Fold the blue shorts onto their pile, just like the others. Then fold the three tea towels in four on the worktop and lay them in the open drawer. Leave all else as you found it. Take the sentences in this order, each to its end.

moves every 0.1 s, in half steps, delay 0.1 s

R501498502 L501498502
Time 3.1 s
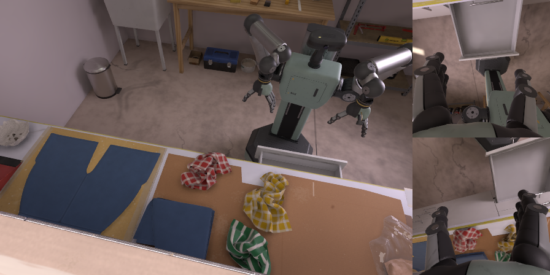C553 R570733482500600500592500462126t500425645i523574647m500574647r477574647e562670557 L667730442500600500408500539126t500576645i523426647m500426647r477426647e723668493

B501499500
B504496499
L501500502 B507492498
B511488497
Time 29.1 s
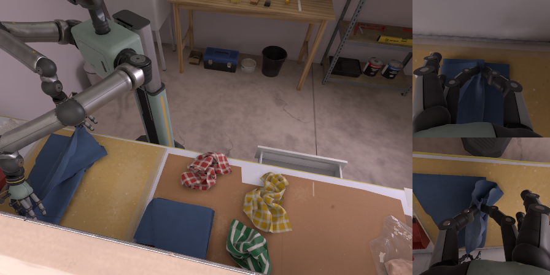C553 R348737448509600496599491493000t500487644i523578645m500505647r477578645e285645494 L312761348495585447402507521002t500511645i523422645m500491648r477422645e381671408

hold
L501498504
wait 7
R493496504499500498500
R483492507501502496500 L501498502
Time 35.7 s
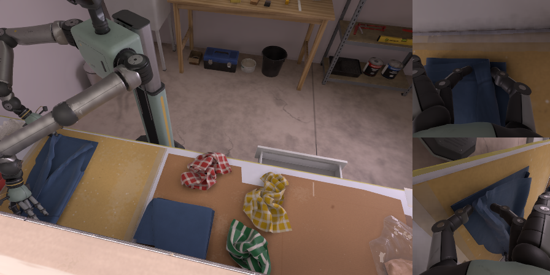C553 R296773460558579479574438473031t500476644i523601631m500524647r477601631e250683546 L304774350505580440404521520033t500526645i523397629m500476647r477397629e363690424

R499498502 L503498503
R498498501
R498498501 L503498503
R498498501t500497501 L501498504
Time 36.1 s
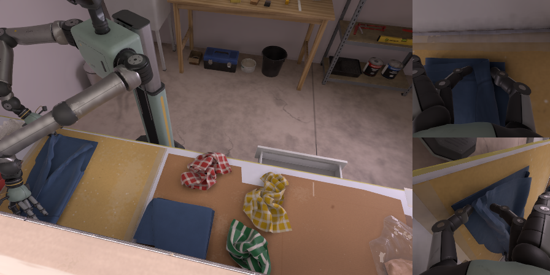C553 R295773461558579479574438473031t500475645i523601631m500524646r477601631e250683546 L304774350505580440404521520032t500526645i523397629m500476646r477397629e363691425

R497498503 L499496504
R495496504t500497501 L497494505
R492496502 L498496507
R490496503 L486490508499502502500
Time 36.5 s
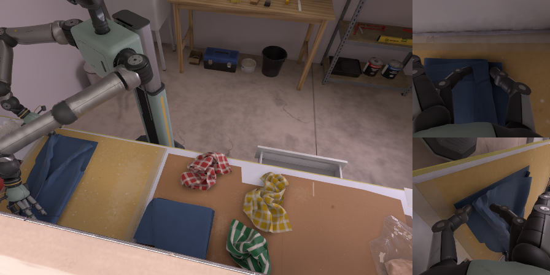C553 R294772461558579479574438473032t500474645i523601631m500524646r477601631e250683546 L302774350505580440404521520032t500526645i523397629m500476646r477397629e360692427

R488496503t500498500 L485488506
R490496503 L502496508500500500500e486516525
R497498503t500500499 Le498508507
Rt500501499 Le502504501
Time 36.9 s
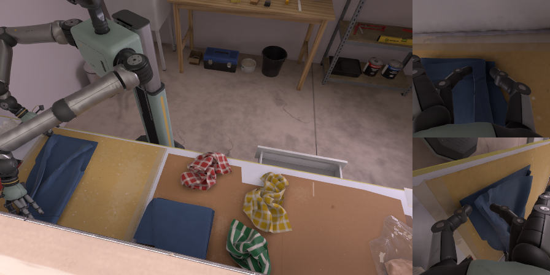C553 R291772462558579479574438473034t500473645i523601631m500524646r477601631e250682547 L299773351504580440404520521032t500526645i523397629m500476646r477397629e357696434

Rt500502500 Le502504501
L509498504e502502499
Rt500501500 L509496504499500498500e499500502
Le499500502
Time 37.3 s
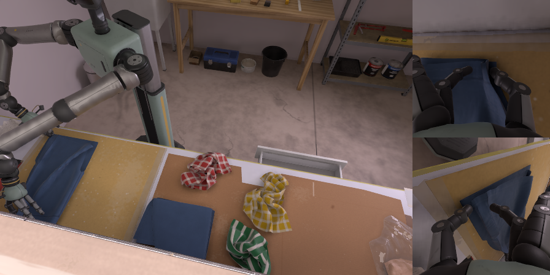C553 R291772462558579479574438473032t500474645i523601631m500524646r477601631e250682547 L300774351504580440404521521032t500526645i523397629m500476646r477397629e357696434

hold
L509498504
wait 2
R504498499
R506498498
hold
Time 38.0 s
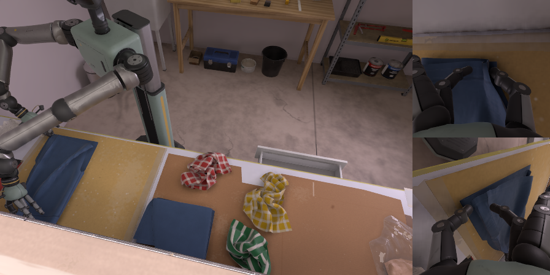C553 R291772461558579479574438473032t500475645i523601631m500524646r477601631e250682547 L300774351505580440404521521032t500526645i523397629m500476646r477397629e357695434

hold
hold
R498486501501498504500t500497500m500503500 L508488506501500502500t500503500m500497500
R494474502502496508500t500493500m500507500 L505476509501500504500t500507500m500493500
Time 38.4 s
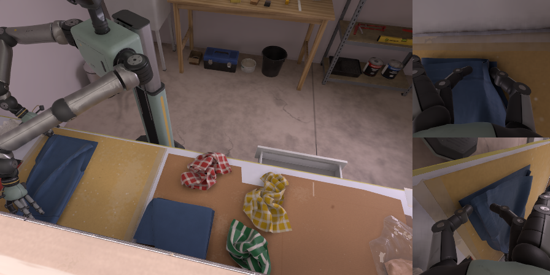C553 R291771462557579480575439473033t500474645i523601631m500524646r477601631e250681547 L300773351505580440404521521033t500526645i523397629m500475646r477397629e357693432

R491460498503494510500t500490500m500510500 L503460512502500506500t500510500m500490500
R489454499504492513500t500491500m500509500 L503456518502498506500t500509500m500491500
R491452498503488516500 L509450522506492505500
R497458497502484514500t500496500 L513450530510486505500
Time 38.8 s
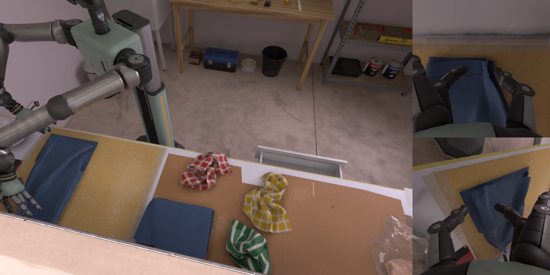C553 R289762461551585485582447477052t500465645i523601631m500534647r477601631e250675545 L299764355503581442403517518052t500535645i523397629m500466647r477397629e361681425

R498460492502478514500 L522448533514480506500t500502500
R499458488503474516500 L528448540516476506500
R500462487503474516500 L535452542516474506500
R500466485501474516500 L538456545516474506500
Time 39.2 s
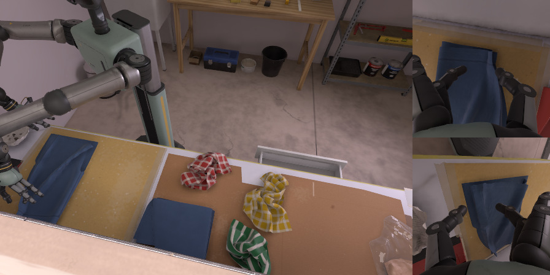C553 R287754459543590494590457492054t500463645i523601631m500535646r477601631e253666536 L304753363508587452401511503054t500537645i523397629m500465646r477397629e365670421

R500468485501474516500e523456450 L539460547517474508500e523456485
R500470485503474516500 L537466548517474508500e524454489
R500474485503474516500 L536472544514474506500e521458494
R499476484501474516500 L531478541512474507500e519466494
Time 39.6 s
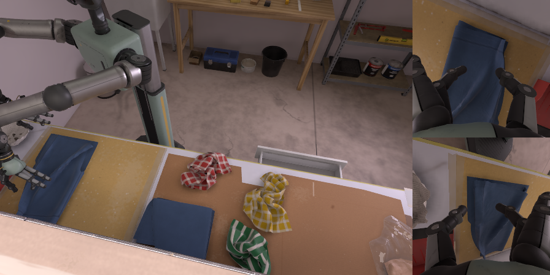C553 R287748456533594502594467508054t500463645i523601631m500535646r477601631e256659529 L311746372511592462401506487055t500537645i523397629m500465646r477397629e371662418

R500480485498474513500 L530480539513474509500e520472490
R500478485495472512500 L528478540513474509500e524472491
R500480487495472510500 L528480540511474509500e524472491
R500480485495472510500 L528482540511474509500e525470493
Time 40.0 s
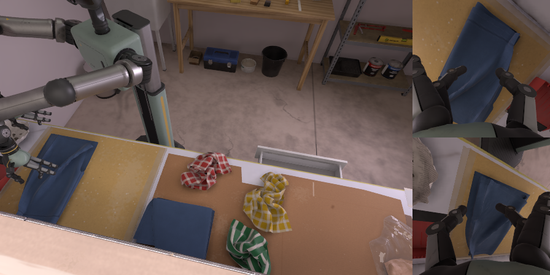C553 R286744453523597505593476528054t500463645i523601631m500535646r477601631e261652522 L316742380511596473405502468055t500537645i523397629m500465646r477397629e377654415

R500480485495472510500 L528482540511474509500e527472492
R500480485495472510500 L528484538513474509500e529476492
R498482486495472510500 L526486538513474509500e529480492
R497484484493472510500 L528486538510474507500e532484489
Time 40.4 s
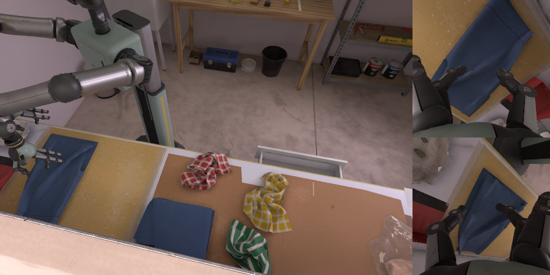C553 R285740450515599505586484548054t500463645i523601631m500535646r477601631e265647518 L322739389509598483413499450055t500537645i523397629m500465646r477397629e385646413

R497486484493474510500 L526488538511474509500e535488485
R499486484495472510500 L526490538513474509500e536488487
R500488485495474510500 L525492534510476507500e533488490
R500490487494478508500 L521494529509478508500e530496487
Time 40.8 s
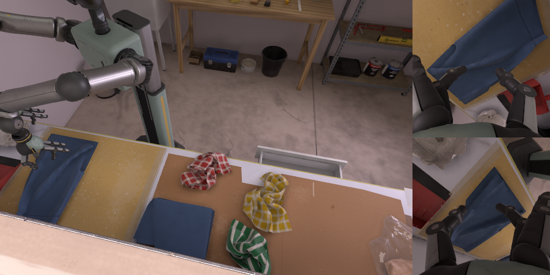C553 R284737446507600503575493566054t500463645i523601631m500535646r477601631e269643515 L327737397505600492425499434055t500537645i523397629m500465646r477397629e394642410

R499494490496480507500 L516496527508482506500e527504486
R500496492497484505500 L513496523507484504500
R500496494497488505500 L511498518506488505500
R499498496497492503500 L508498512503492503500
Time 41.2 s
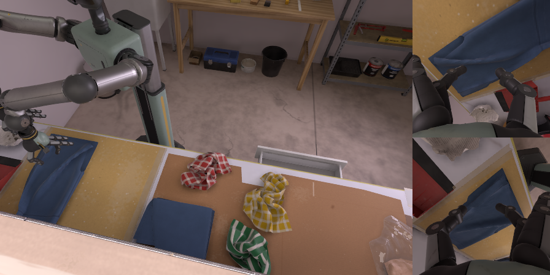C553 R284736443501600501565499576054t500463645i523601631m500535646r477601631e271640513 L330736403501600499436499423055t500537645i523397629m500465646r477397629e402642407

R502498499499496502500 L506498507502496501500
R501498502
R501498502500500500500
hold
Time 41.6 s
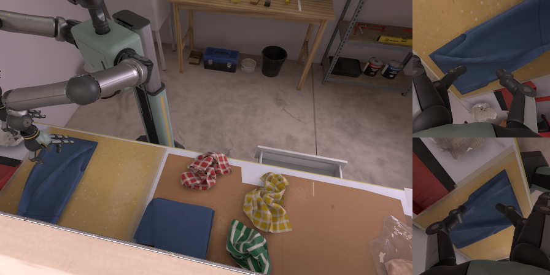C553 R284736442500600500563500578054t500463645i523601631m500535646r477601631e271640513 L331736403500600500437500422055t500537645i523397629m500465646r477397629e403642406

hold
hold
L503500503
R501498504
hold
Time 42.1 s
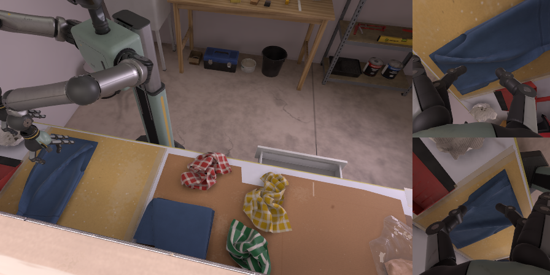C553 R284736443500600500563500578054t500463645i523601631m500535646r477601631e271640513 L331736403500600500437500422055t500537645i523397629m500465646r477397629e403642406

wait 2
R504500505500502500500t500504500i500502498m500497500r500501499
R506502507500506500500t500507500m500493500
R511504509500512500500t500510500m500490500
R514506513500514500500t500512500i500502498m500489500r500502498
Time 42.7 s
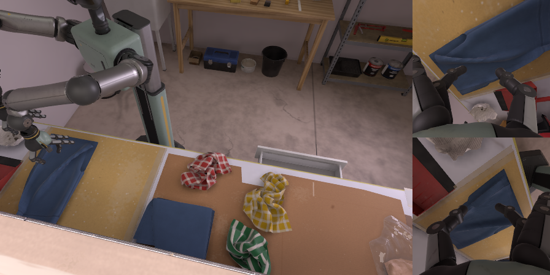C553 R284737443500600500566500575047t500467645i523601631m500531647r477601631e271641514 L331736403500600500437500422055t500537645i523397629m500465646r477397629e403642406

R515510516500518500500t500504499m500495499r500502498
R518512518500522500500t500512497i500499500m500483495r500499500
R518514518500524500500t500502500i500502498m500498500r500502498
R518516518500524500500t500502500m500498500
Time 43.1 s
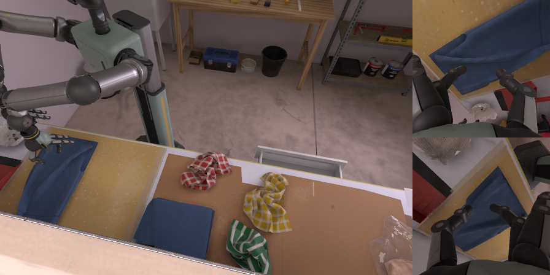C553 R288739447500600500576500565023t500477644i523598633m500518644r477598633e269643515 L331736403500600500437500422055t500537645i523397629m500465646r477397629e403642406

R518518518500524500500t500510497i500502498m500488496r500502498
R517520516500524500500t500500501i500504496m500501501r500504496
R517522516500524500500t500506499i500502498m500492498r500502498
R517524516500524500500t500496502i500504496m500509503r500507494
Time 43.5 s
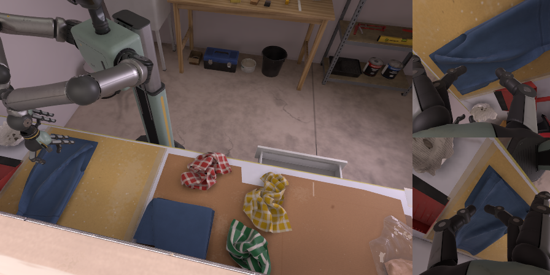C553 R291743449500600500586500552013t500482643i523597634m500512643r477597634e267645515 L331736403500600500437500422055t500537645i523397629m500465646r477397629e403643406

R517526516500526500500m500507502
R517526514500524500500i500504497r500504496
R515526514500524500500r500501498
R515526514500524500500
